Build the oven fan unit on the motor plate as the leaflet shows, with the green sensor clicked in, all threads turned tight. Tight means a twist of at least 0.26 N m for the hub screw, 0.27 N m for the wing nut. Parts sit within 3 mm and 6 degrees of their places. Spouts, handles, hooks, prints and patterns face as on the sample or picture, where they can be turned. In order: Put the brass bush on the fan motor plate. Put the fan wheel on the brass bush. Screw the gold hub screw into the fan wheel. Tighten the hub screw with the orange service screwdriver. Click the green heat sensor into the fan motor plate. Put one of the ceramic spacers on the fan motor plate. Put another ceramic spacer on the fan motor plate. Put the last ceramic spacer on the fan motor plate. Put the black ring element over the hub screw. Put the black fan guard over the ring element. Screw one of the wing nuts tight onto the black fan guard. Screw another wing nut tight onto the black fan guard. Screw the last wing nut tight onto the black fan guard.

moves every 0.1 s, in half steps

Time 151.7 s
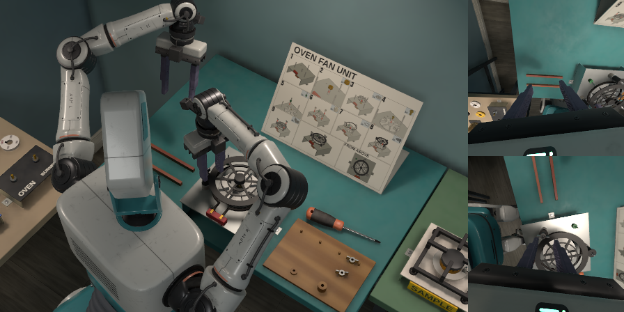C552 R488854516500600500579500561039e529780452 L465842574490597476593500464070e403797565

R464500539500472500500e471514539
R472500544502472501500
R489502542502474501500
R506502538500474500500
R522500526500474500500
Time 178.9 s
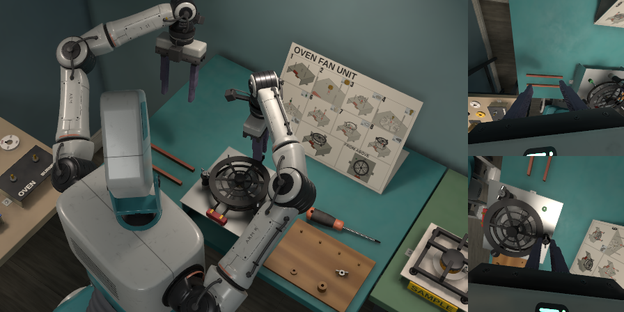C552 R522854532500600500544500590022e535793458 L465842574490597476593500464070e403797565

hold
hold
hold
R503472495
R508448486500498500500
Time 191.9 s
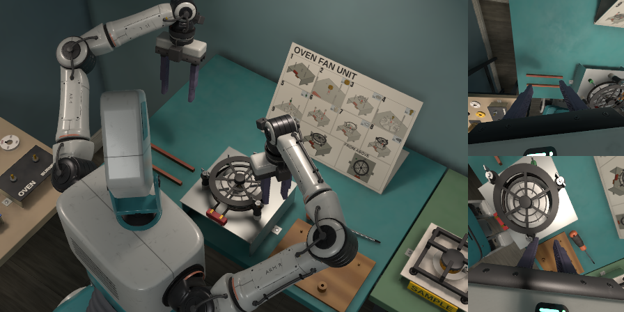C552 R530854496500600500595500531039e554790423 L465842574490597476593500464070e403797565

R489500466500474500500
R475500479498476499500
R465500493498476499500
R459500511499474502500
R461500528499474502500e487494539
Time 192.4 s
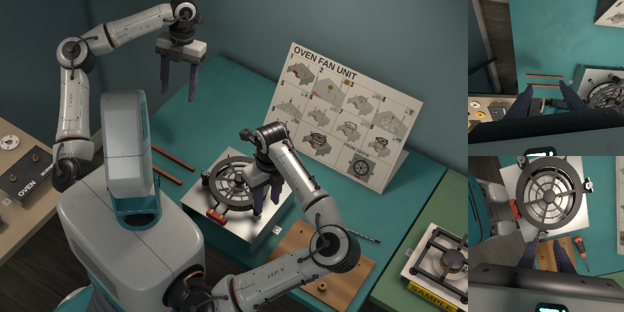C552 R524854491500600500583500556039e555791423 L465842574490597476593500464070e403797565

R465500540500474500500e482494547
R473500547500474500500e484500548
R491500543500476500500e489506540
R509500537502476501500e496510528
R524502523502474501500e505512512
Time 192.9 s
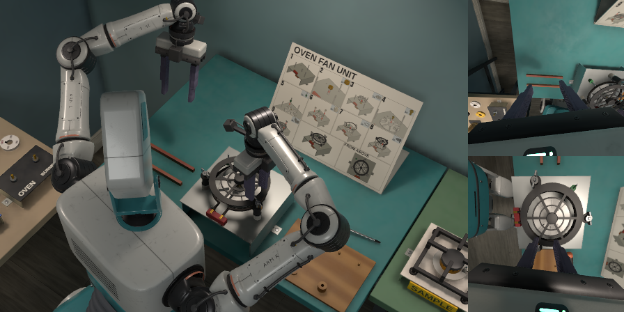C552 R519854502500600499567500575039e551791434 L465842574490597476593500464070e403797565

R535502511500474500500
R540500495500476500500
R537500480501476498500
R529500470503474499500
R513500466500474500500
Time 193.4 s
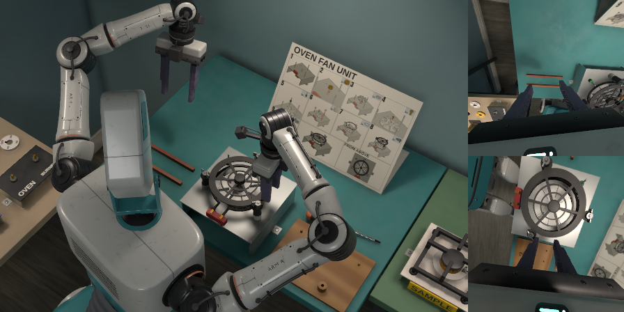C552 R528854500500600500546500589039e555795430 L465842574490597476593500464070e403797565

R493500468498474499500
R475500476500474500500
R457500491500474500500e494492506
R448500502500476500500e485488522
R465500496499486502500
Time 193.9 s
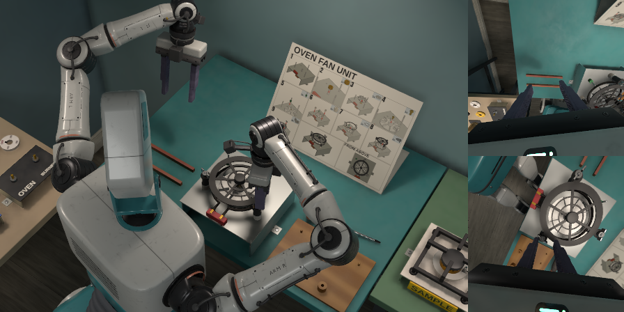C552 R521854495501600500523499597039e555794429 L465843574490597476593500464070e403797565

R490500485
R505500487
R503500495
hold
hold
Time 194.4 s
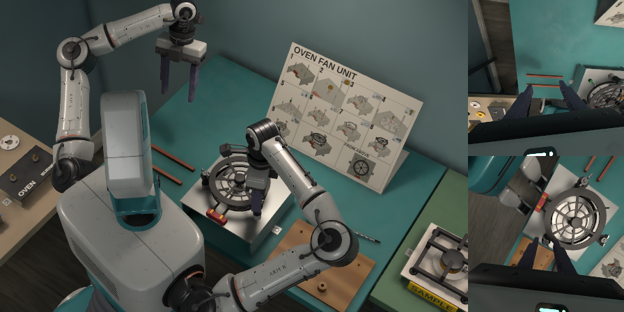C552 R520854493500600500521500598039e556795427 L465842574490597476593500464070e403797565

R500500500500500500461
hold
hold
hold
hold
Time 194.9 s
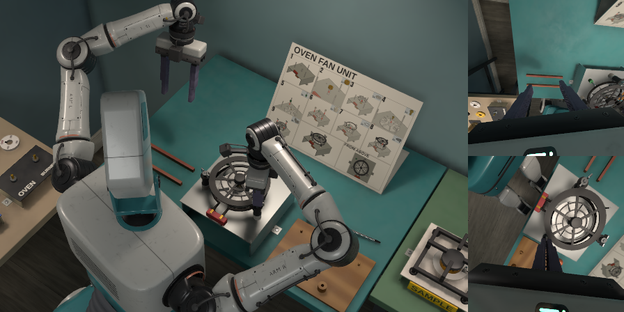C552 R520854493500600500521500598003e556795427 L465842574490597476593500464070e403797565

hold
R501500498500508500500
R501500498500542500500
R501500498498580499500e490478494
R501500498498596499500
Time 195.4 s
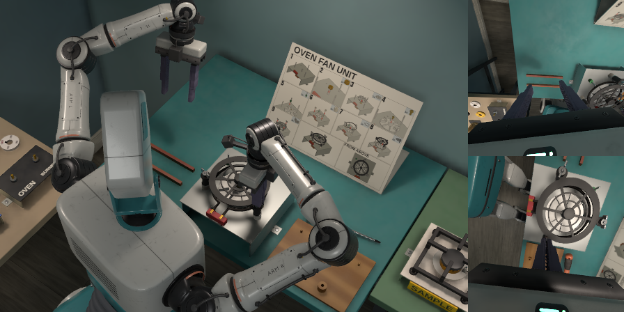C552 R520854493500600500551500586003e555792426 L465842574490597476593500464070e403797565

R501500498500598500500e486474492
R501500498500598500500
R501500498498600499500e482470492
R501500498498600499500
R501500498498600499500e479470492
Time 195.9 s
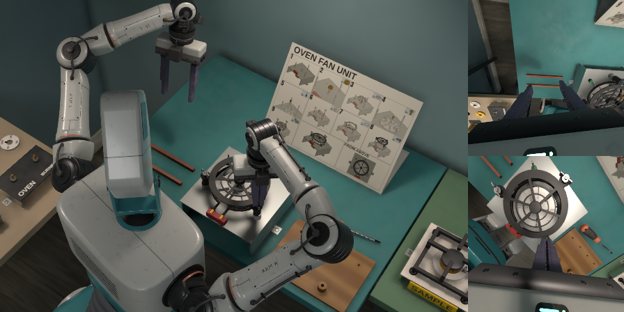C552 R520854493500600500600500501003e551785424 L464843574490597476593500464070e403797565

R501500498500602500500
R501500498500598500500
R501500498500564500500e483480497
hold
hold
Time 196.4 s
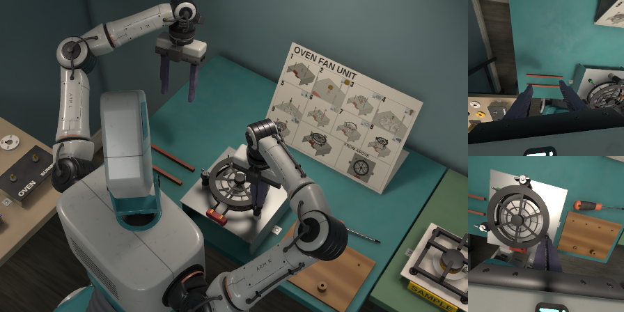C552 R520854493500600500587500450004e547780423 L465842574490597476593500464070e403797565

R501500498500508500518
hold
hold
hold
hold
R499500502
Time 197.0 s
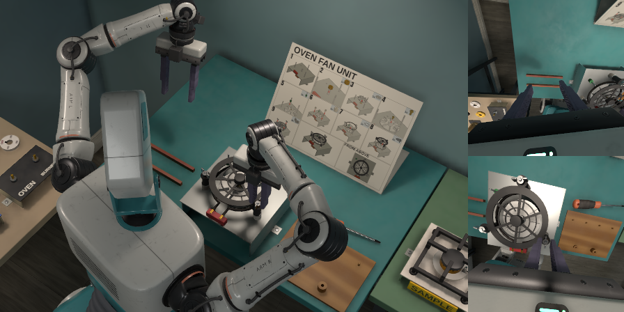C552 R520854493500600500585500448022e546780422 L465842574490597476593500464070e403797565

hold
hold
hold
R499472497
R498442492500500500540
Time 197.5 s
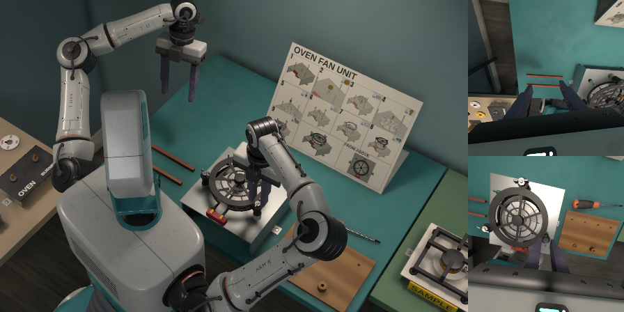C552 R520850492500600500585500447022e546779422 L465842574490597476593500464070e403797565

R491426479500500500540
R486422464500500500540e482476467
R484434456498500499540e483478462
R486450457497500501540e489484466
R489470471
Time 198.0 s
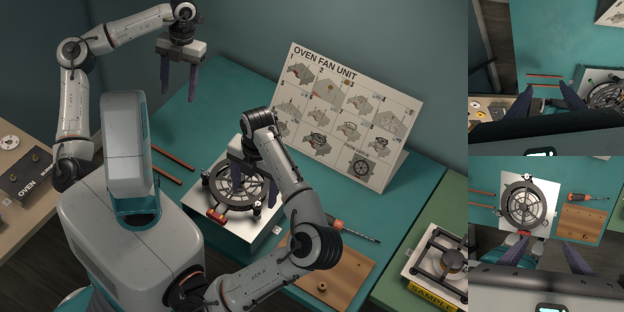C552 R516833482500600500585500447090e542774413 L465842574490597476593500464070e403797565

R494484483
R498494492500500500500
R499498497
hold
hold
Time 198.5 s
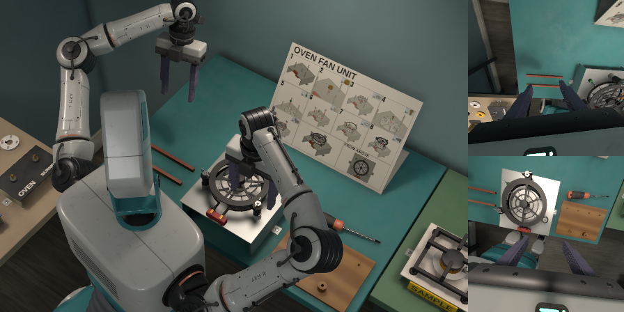C552 R516831481500600500585500447090e542774411 L465842574490597476593500464070e403797565

hold
hold
hold
hold
hold
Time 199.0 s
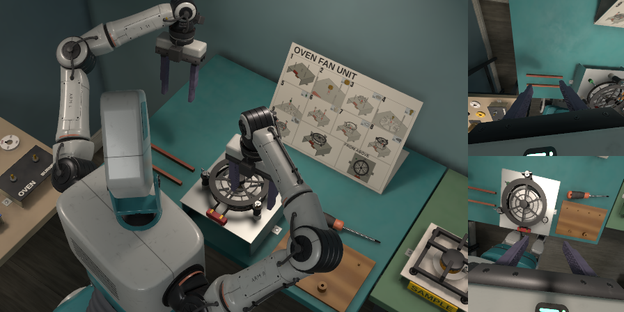C552 R516831481500600500585500447090e542774411 L465842574490597476593500464070e403797565

done
